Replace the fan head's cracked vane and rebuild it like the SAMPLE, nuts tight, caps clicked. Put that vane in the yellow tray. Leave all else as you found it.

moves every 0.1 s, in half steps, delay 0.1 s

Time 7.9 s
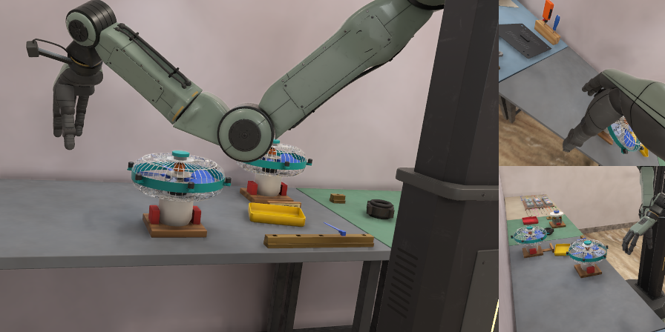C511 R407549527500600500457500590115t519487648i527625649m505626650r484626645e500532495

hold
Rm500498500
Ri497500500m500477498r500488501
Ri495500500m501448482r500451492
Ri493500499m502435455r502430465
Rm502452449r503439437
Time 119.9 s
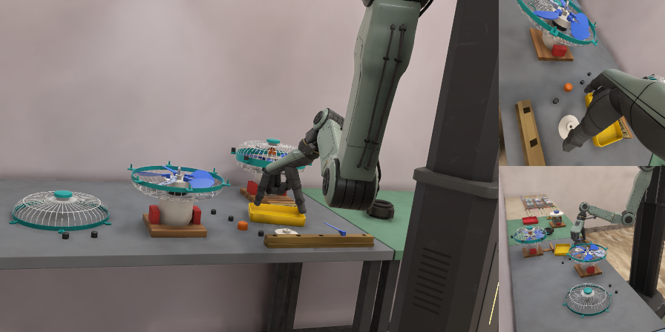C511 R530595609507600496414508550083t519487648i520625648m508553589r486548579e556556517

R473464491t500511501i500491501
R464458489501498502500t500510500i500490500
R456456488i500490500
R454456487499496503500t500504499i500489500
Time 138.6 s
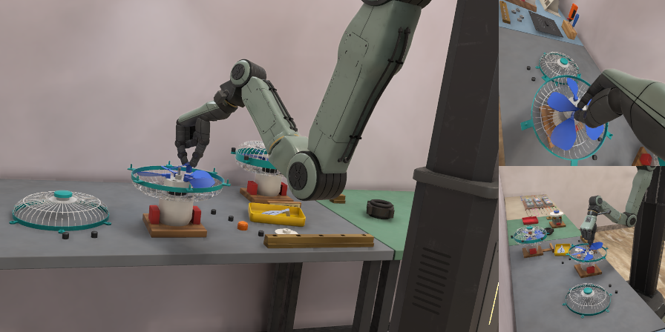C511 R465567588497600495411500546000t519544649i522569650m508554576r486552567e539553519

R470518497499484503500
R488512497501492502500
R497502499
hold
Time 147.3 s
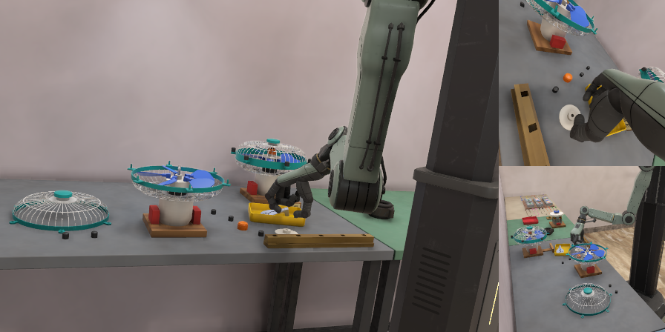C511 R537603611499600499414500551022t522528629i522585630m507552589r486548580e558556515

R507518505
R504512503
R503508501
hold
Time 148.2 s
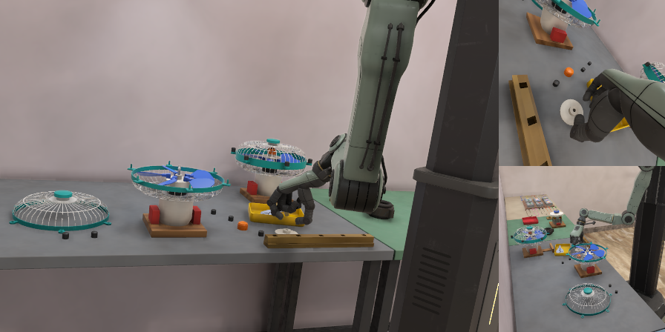C511 R539608612500600500414500551022t522528629i522585630m507552589r486548580e559556516

R495536494t500505500i500495501
R497530493
R498516496i501494500
Rt500502500i501494500
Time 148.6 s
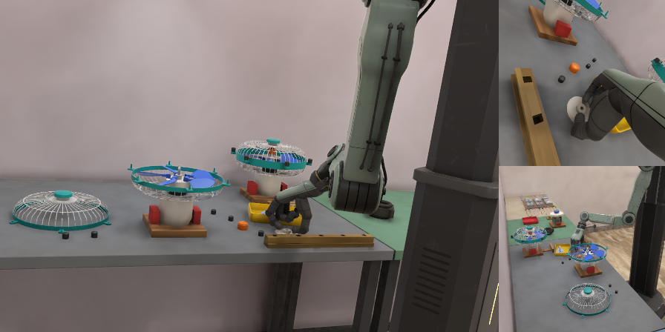C511 R538615611500600500414500551015t522532629i523581631m507552589r486548580e559556514

R500500500i501494500
Rt500502500i501494500
Rt500503500i500494500
Rt500504500i500494500
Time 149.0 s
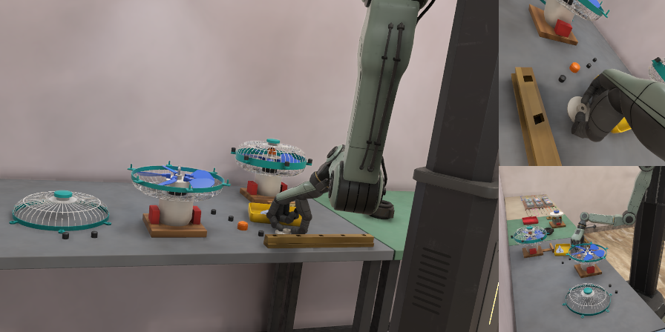C511 R538615611500600500414500551010t522534629i524574631m507552589r486548580e558556514

Rt500499499i500499499
Rt500502498i500497497r500500499
Rt501504497i501495496m501500497r500500496
Rt501507497i501494497m501500496
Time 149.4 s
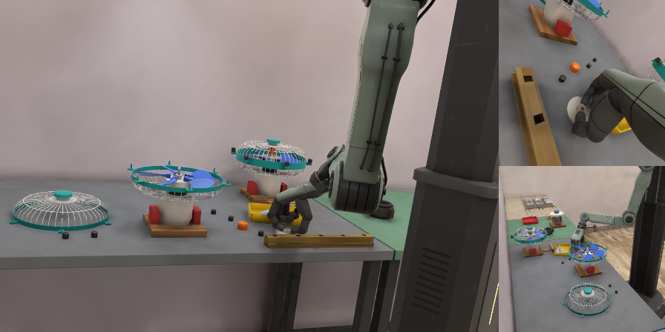C511 R538615611500600500414500551008t522535628i524571630m507552589r486548579e558556514

Rt501505498r500500496
R500496500t500505498i501493497m500500496r500500497
R497478499m500500496r500500497
R493456499m500500496r500501497
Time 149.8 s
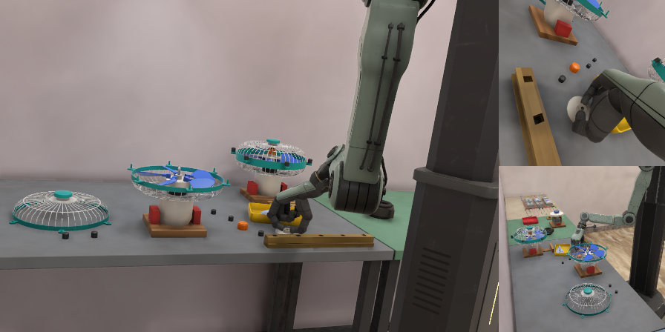C511 R538614611500600500414500551006t523536629i524572630m508552584r486549574e558556514

R480432496i501493497m500500496r500501497
R465414492
R450410488m500500496r500501497
R440414487
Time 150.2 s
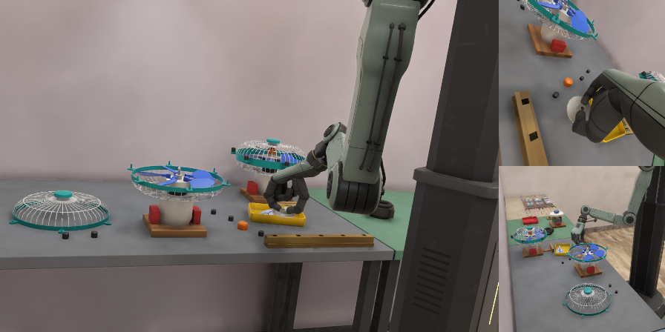C511 R534601610500600500414500551006t523536629i524572630m508552579r486550571e558556514

R433420485
R426426484m500502499r500501498
R418434482498498501500
R413440480
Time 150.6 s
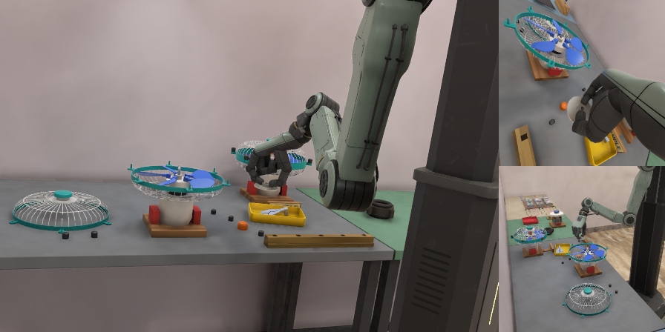C511 R517581606500600500414500551007t523536629i524572630m508553576r486551568e554556515

R411448481500496500500
R406454481
R403462478499496503500
R400468477499494503500
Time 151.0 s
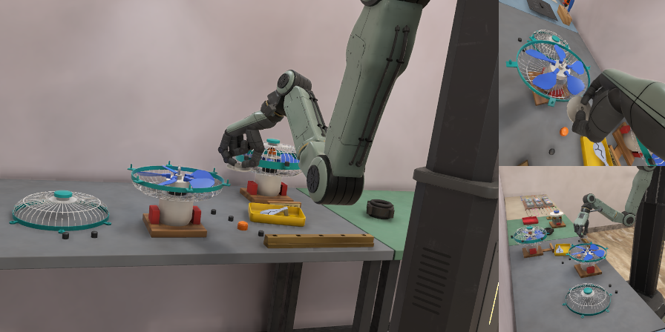C511 R496570601501600500413501549007t523536629i524572631m508554576r486551568e549555519

R400478477
R398488478501496502500
R403500478501496502500
R410510479501496502500
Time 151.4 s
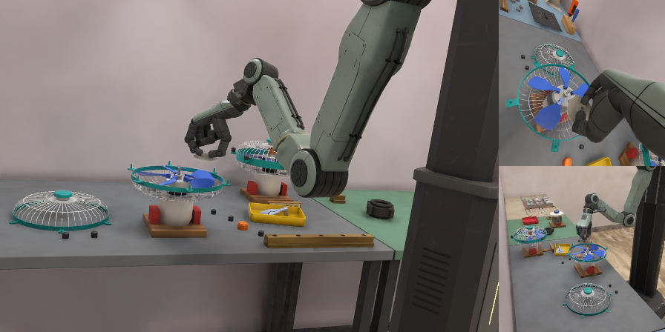C511 R474566596501600500411501546007t523536629i524572631m508554576r486551568e540553523

R435518485
R461520492
R485514496
hold
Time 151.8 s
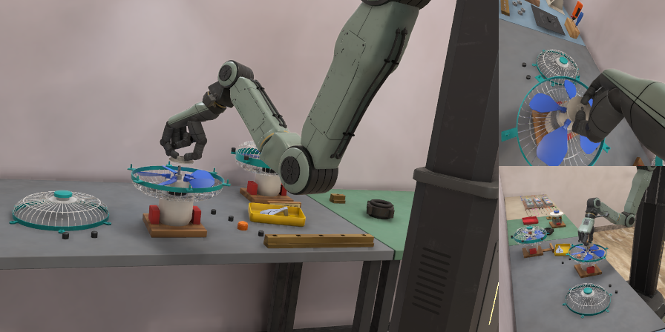C511 R461569593500600500411500545007t523536629i524572631m508554576r486551568e535552523

hold
R501500502
hold
hold
R499504503496498495500
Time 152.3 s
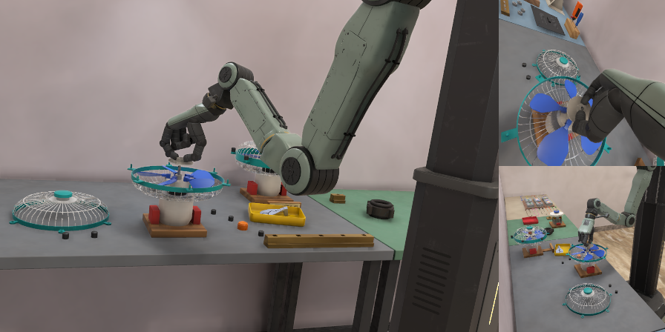C511 R461570593500600500411500545007t523536629i524572631m508554576r486551568e535552522

R497508504491498491500
R495510504494500492500
R495512507
R499512503
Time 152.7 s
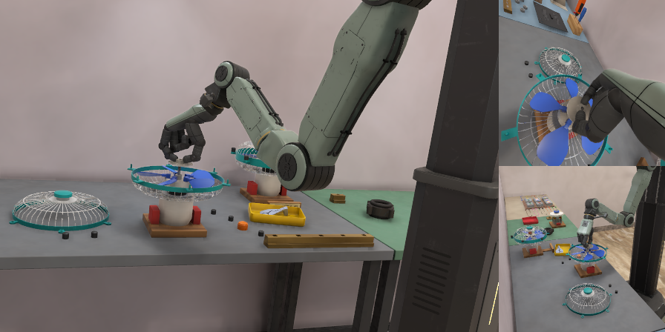C511 R461571594504600496410505544007t523536629i524572631m508554576r486551568e533550525

R502510499
R501510497
R500512500
hold
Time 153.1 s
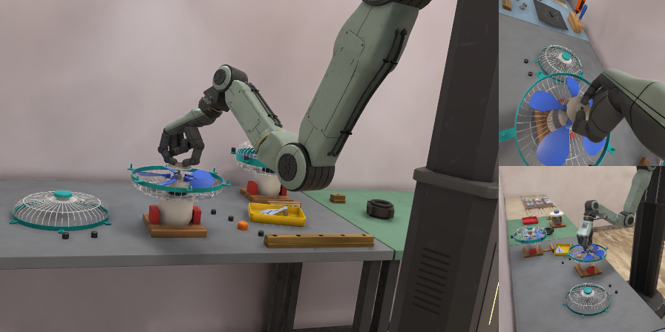C511 R461574594505600496410506544007t523536629i524572631m508554576r486551568e533551524

R500502500
hold
hold
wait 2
R500502500500498500500
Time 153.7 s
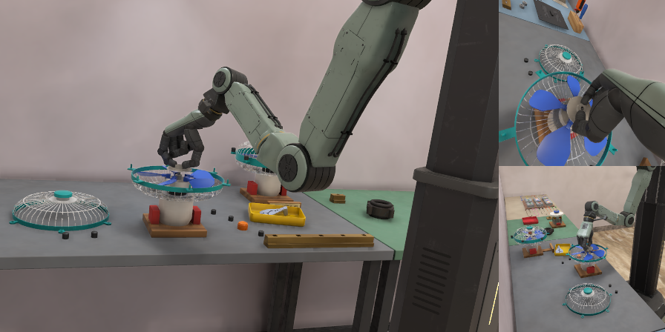C511 R461575594505600496410506544007t523536629i524572631m508554576r486551568e533551524

R500504500
R500506500
R500508500498502501500
R500510500
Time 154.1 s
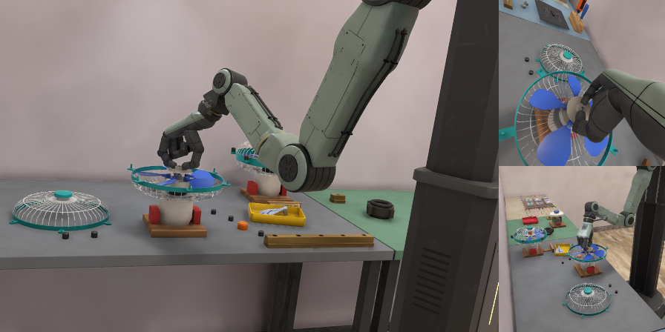C511 R461576594505600496410506543007t523536629i524572631m508554576r486551568e533551524

R500510500500500500500
R500510500
hold
hold
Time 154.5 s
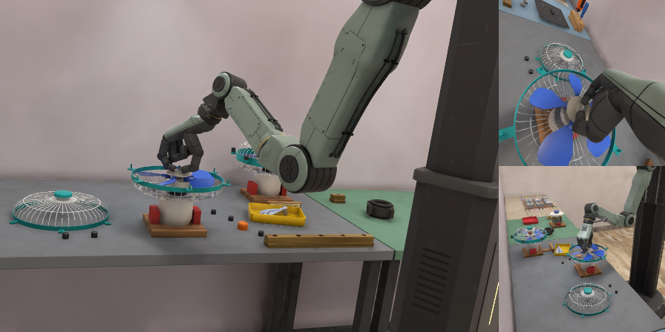C511 R461578594505600496410506544007t523536629i524572631m508554576r486551568e534551524

hold
Rt500503499i501496499
Rt500501500i500499500
Rt500499500i500501500
hold
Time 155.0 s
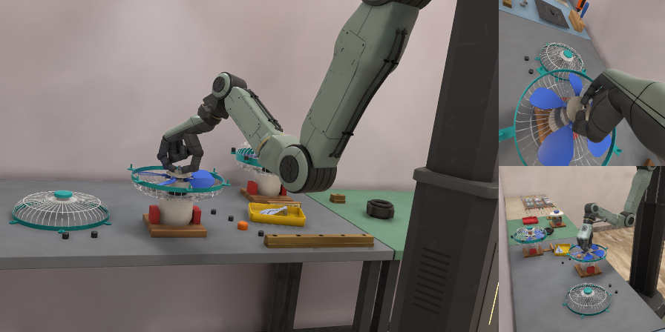C511 R461578594505600496410506544007t523536629i524572631m508554576r486551568e534551523

Rt500498500i500501500
Rt500498500i500501500
R500498500t500494501i499505499m500500501r500500501
R502494499t500492500i499510499m500499506r500498506
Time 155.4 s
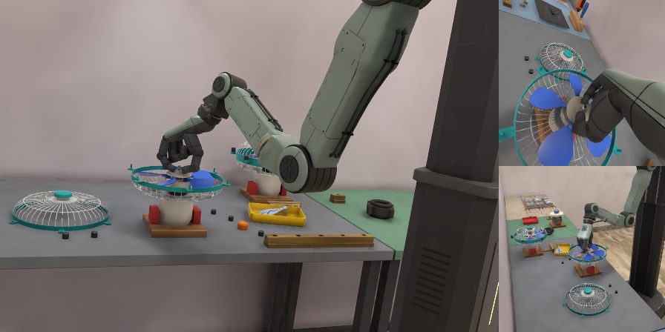C511 R461578594505600496410506544010t523534629i524573631m508554576r486551568e534551524

R503478501t500491501i499512500m500498509r500499506
R508462503t500496499i499508500m500498509r500499506
R532456511m499500507r500499506
R560462518t500501499r500499506
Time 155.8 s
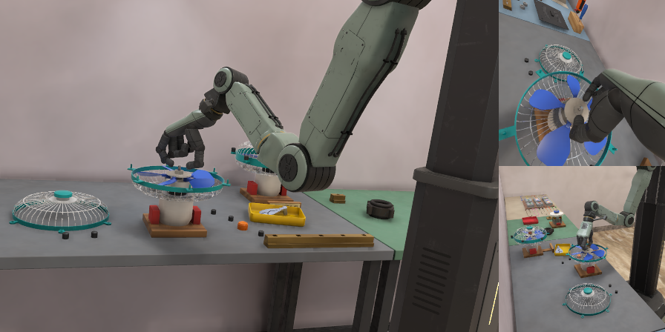C511 R461575594504600496410506544023t523526629i523584630m508552583r486550573e533551525

R582478527m500501503r500499504
R597496531
R602512533500508500500m500500501r500500501
R601524534503514501500
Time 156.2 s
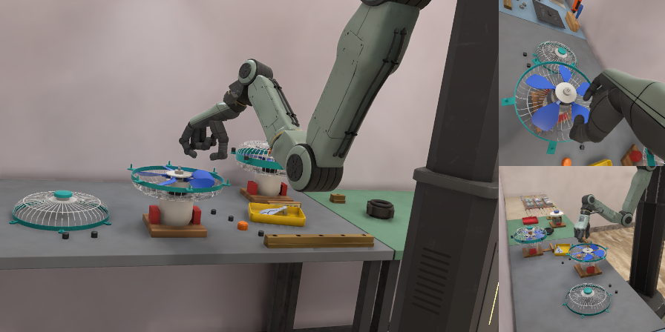C511 R478568600504600496410505544024t522526628i522586630m508553589r486548579e539551527

R594538530503520501500
R589550528503526501500
R576564524503526501500
R557572517504524500500
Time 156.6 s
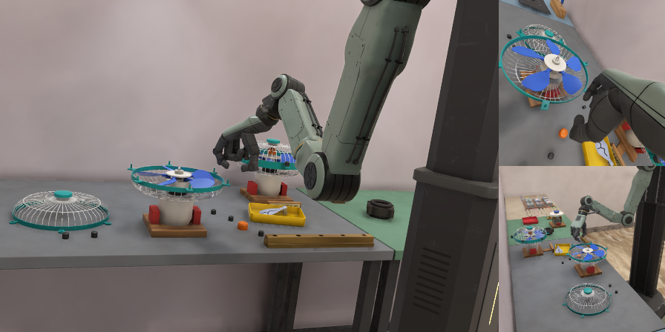C511 R497574606502600497416503555024t522526628i522586630m508553589r486549580e548554521

R536562510504518500500
R518544505503512501500
R505524502502506499500
hold
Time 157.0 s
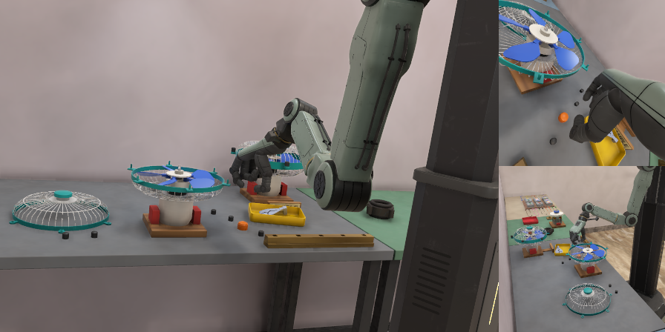C511 R508589610500600499427501568024t522526628i522586630m508553590r486549580e552556513

hold
hold
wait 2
R498498501
hold
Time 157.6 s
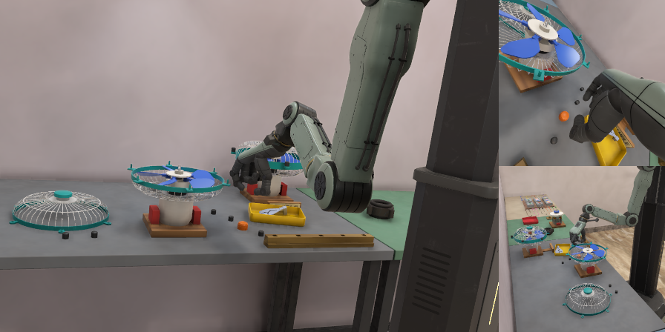C511 R509590610501600499427501568024t522526628i522586630m508553590r486549580e552556513

hold
R499500498
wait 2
Rt500498505i500505507m500500505
Rt500488516i501517517m499505526
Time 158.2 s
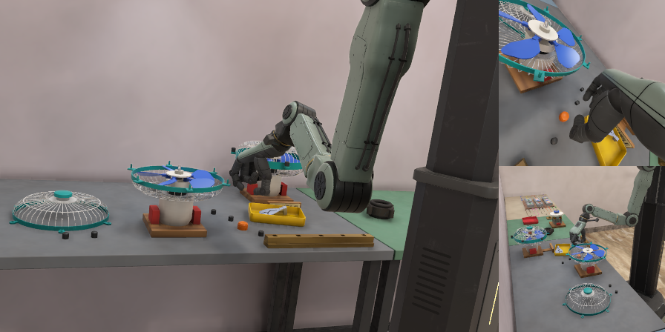C511 R508590610501600499427501568024t522526628i522586630m508553590r486549580e552556513

Rt501473520i503530519m499531551
Rt498466513i504529511m500560552
Rt498473504i507520502m502565533
Rt497486499i506509499m502542509
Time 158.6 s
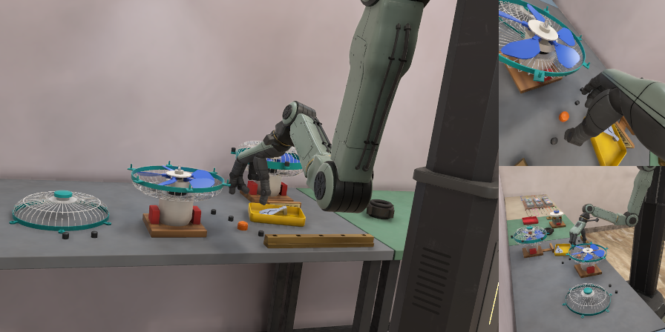C511 R508590610501600499427501568077t523501649i525616650m506579640r486549580e552556513

Ri504504499m501521500
hold
hold
Rt500499500
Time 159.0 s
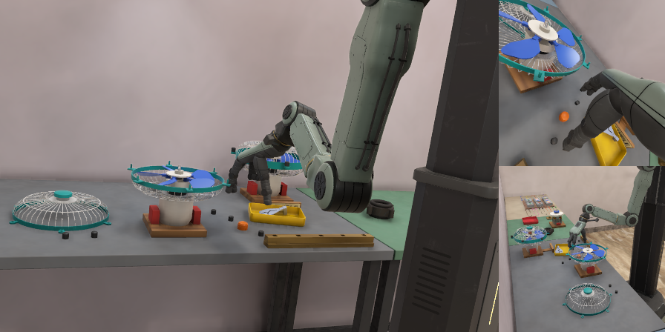C511 R508590610501600499427501568115t520488648i530625649m508626649r486549580e552556513

Rt500506501i500495501m500497500
R500502500t500510501i500491501m500493500
Rt500512501i500489501m500490500
R500504500t500509500i500489500m500489500
R500506500t500506501i501490500m500489501
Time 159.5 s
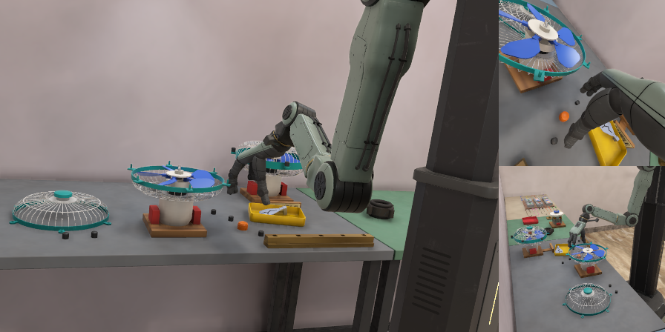C511 R508590610501600499427501568103t519495648i530616650m508619649r486549580e552556513

R500508500t500504499i501490500m500489501
R500510500t500503498i500490500m500489500
R500512500500502500500t500506499i500489500m500489500
R502512499t500508500i500489500m500489500
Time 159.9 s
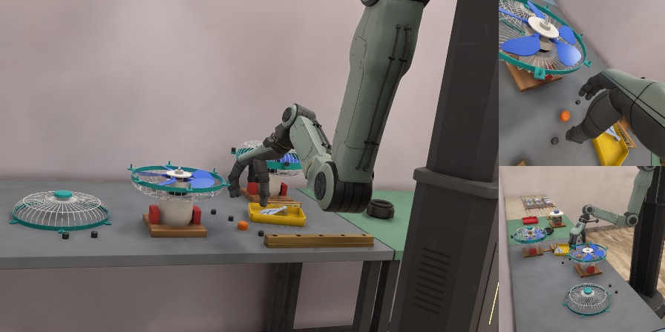C511 R508592610501600499427501568082t520503649i531603650m508606650r486549580e552557512

R502514499t500510500i500489500m500489500
R500516500500502500500t500511500i500495500m500495500
R501518502t500510500i500496500m500495500
R500518500t500510500m500496500
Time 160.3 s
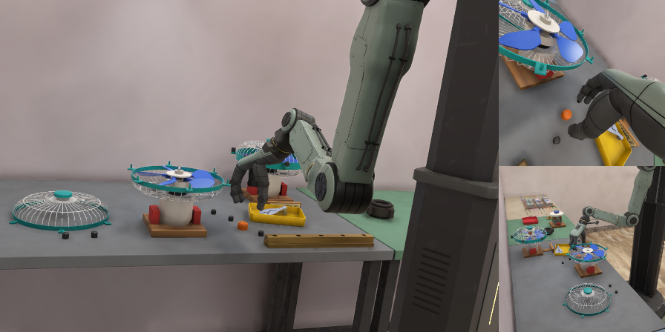C511 R509595610500600499428501569059t520514649i531591650m508593650r486549580e552557511

R502518499501502502500t500501500i500496500r500500499
R500516500t500499500i500499500r500499500
R500514500t500501500r500499500
R500512500502502499500i500500499m500499500r500500501
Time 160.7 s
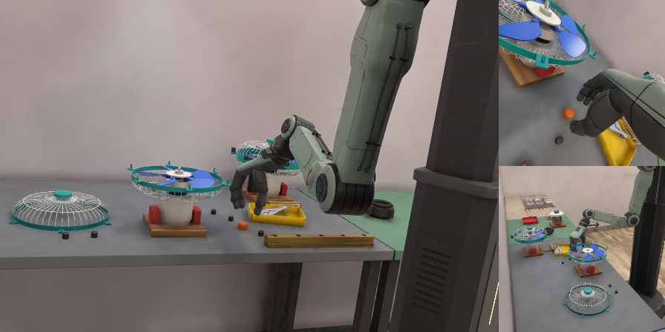C511 R509599610500600499429500570050t520520649i531588650m508589650r486548579e552557510

R500512500t500507499i500497499m500497499r500501498
R500510500t500503500i500501500m500500499r500501500
R500508500m500501500
R500506500
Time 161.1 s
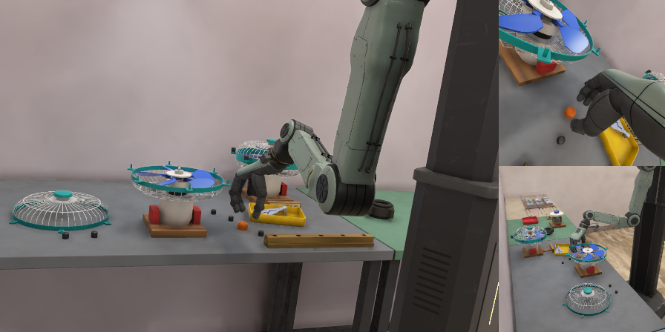C511 R509601610500600500430500571043t520524648i531586649m508587649r486549579e552557509

R500504500
R500504500
hold
hold
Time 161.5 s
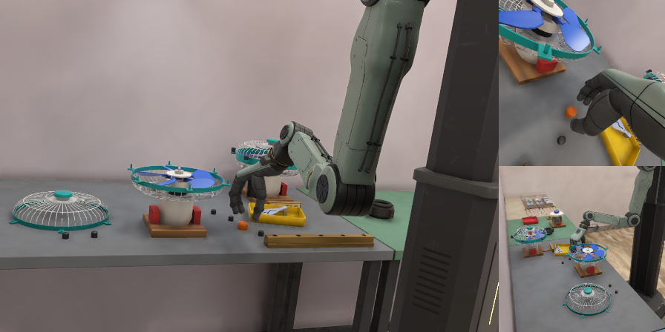C511 R509602610500600500430500571046t520524649i531589650m508589650r486549580e553557509

R500502500
R496514497
R493528495t500502500i500498500m500498500
R492534493t500505500i500495500m500495500
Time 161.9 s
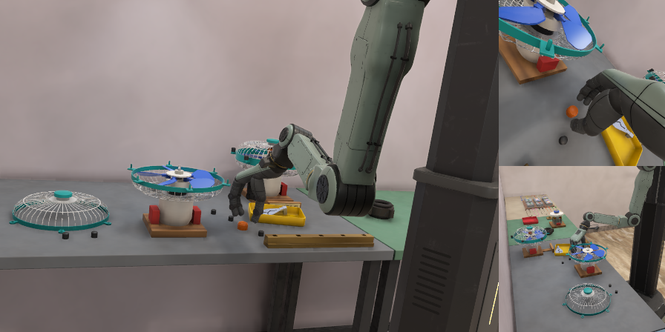C511 R508605610500600500430500571046t520524649i531589650m508589650r486549580e553557509

R493530495t500505500
R496518495t500505500i500495500m500495500
Rt500505500i500495500m500495500
Ri500495500m500495500
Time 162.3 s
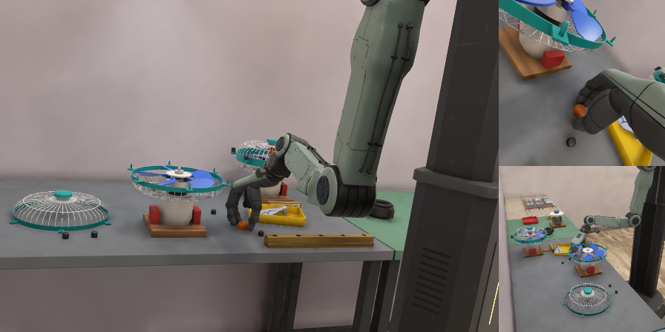C511 R507610609500600500429500571034t520530649i531583650m508583650r486549580e553557508

Rt500505500i500495500m500495500
Rt500505500i500495500m500495500
Rt500505500i500495500m500495500
Rt499500500i500495500m500499500
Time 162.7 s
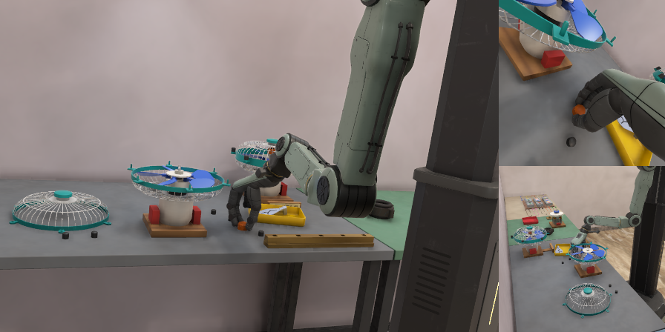C511 R507610609500600500430500571024t520534649i531577650m508578650r486549580e553557507

Rt499502500i500499500m500499500
Rt500508498i499498499m500497499r500500499
Rt502515496i499496498m500494497r500500496
R500496500t502518495i499493498m500492497
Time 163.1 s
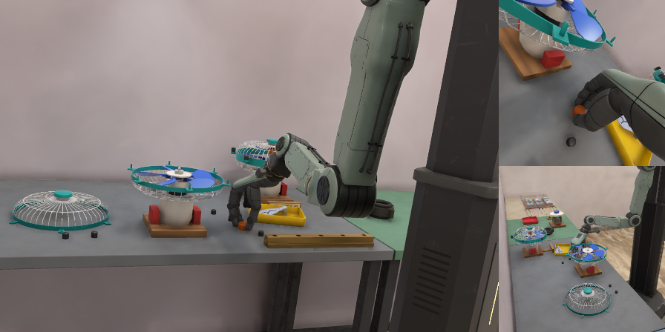C511 R507610609500600500430500571022t519535649i531575650m508577650r486549579e553557507

R500480500t502516496r500500496
R498458501i499492498m499491497r500500497
R496430500r500500497
R489410496r500501497
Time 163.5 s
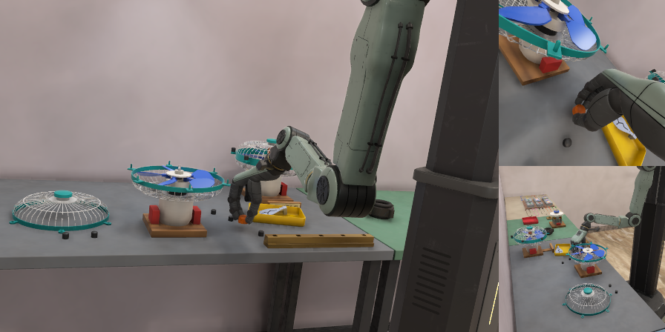C511 R507605609500600500430500571020t520537649i531575650m508577650r486549575e553557508

R483402493
R476400492t501516495r500501497
R467402491498498501500
R460406486498494501500r500501497
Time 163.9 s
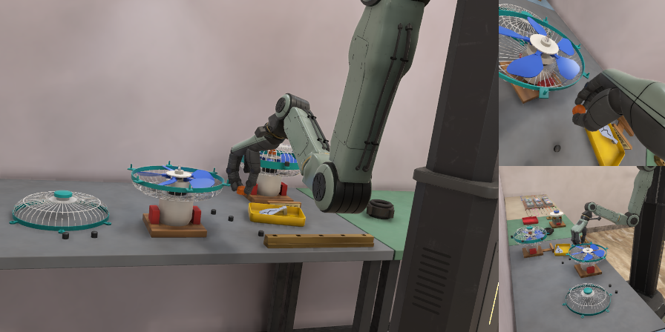C511 R503585607500600500430500571020t520536649i531575650m507576650r486550571e551557511

R449412482497488499500
R439418480499484498500
R428430475500482500500r500501498
R419446470498480501500
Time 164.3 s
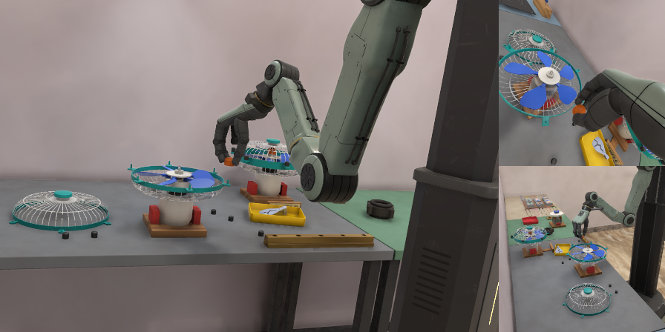C511 R491563603501600501423500564020t520537649i531575650m507576650r486551569e545554520

R411468467498478501500
R407490467498480501500
R412514469498482501500
R425532474501484502500
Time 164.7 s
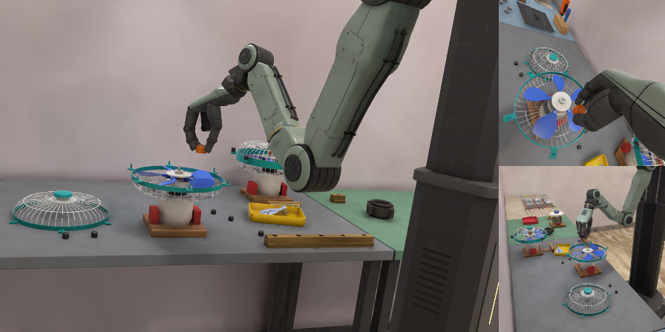C511 R471558596501600500414501552020t520537649i531575650m507576650r486552567e537551526

R449536482501488502500
R473532491499494503500
R492518497
R500506500
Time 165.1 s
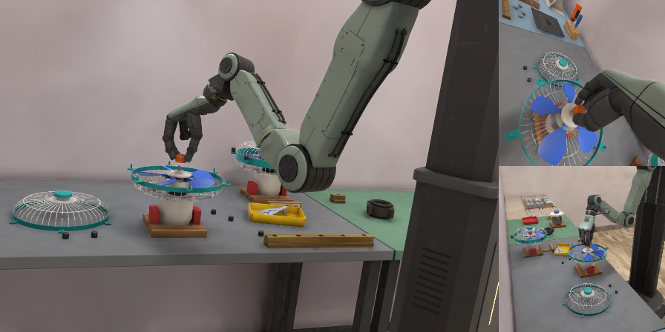C511 R461565592501600499411501545020t520537649i531575650m507576650r486552567e534551524

hold
hold
hold
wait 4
R500504500502498499500
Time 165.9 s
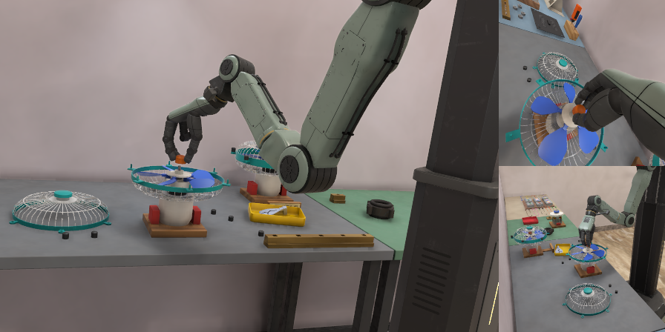C511 R461565592500600499411500545020t520537649i531575650m507576650r486552567e534551523

R500508500
R498508501503498501500
R497508504
R497506504500500500500
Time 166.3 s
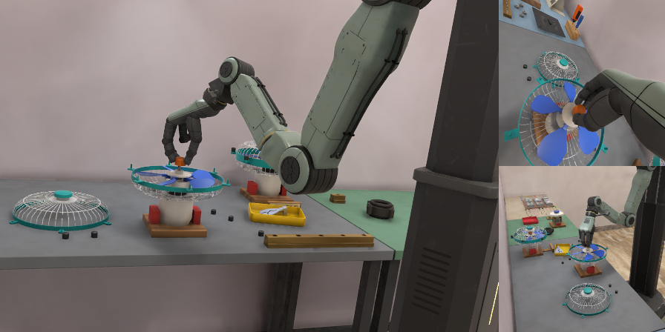C511 R461567593500600501410499544020t520537649i531575650m507576650r486552567e534552523

R497506504
R499508503
R502512499
R502512499
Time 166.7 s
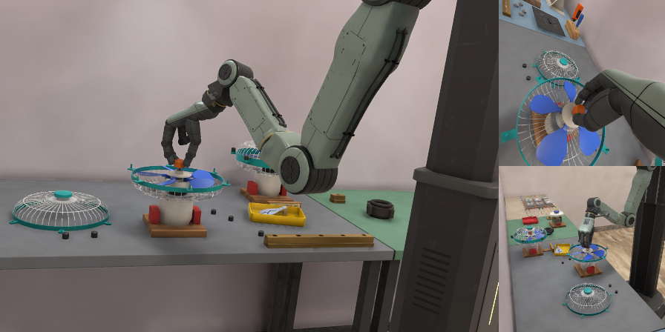C511 R461568593500600501410500544020t520537649i531575650m507576650r486552567e534552523

R500510500
hold
hold
R500502500500530500500
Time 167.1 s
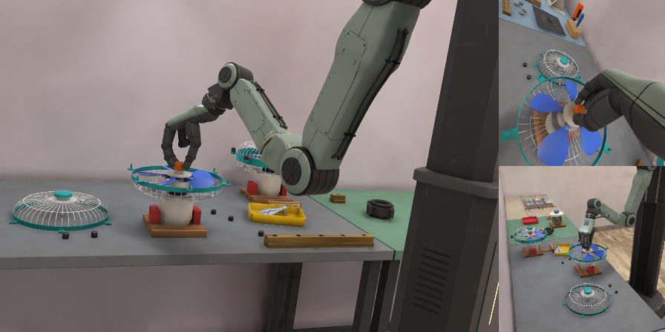C511 R461570593500600501410499544019t520537649i531575650m507576650r486552567e535552522

R500502500500558500500
R500502500500568500500
R500502500500570500500
R500502500502568499500
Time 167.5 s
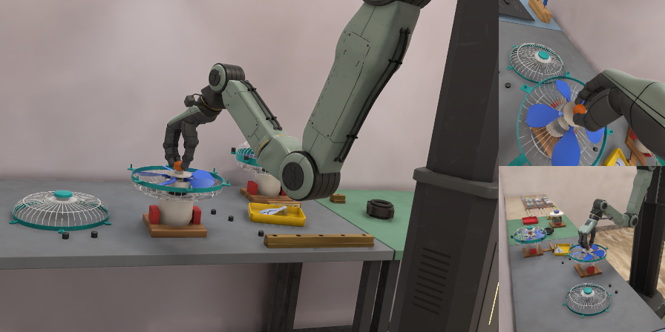C511 R461570593500600500435500576019t520537648i531575650m507576650r486552567e535553517

R501502502502564499500t502514496i498492497m501492497
R501502502502540499500
hold
hold
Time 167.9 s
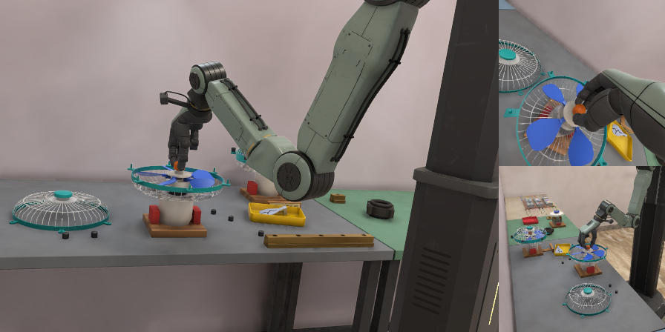C511 R461570593500600501468499595019t520537648i531575649m508576650r486552567e532553515

Rt501511497i499494498m500494498
R501502502500500500500t500504499i499498499m500498499
R500502504t499500500i500501500m500501500
R498502510t500499500
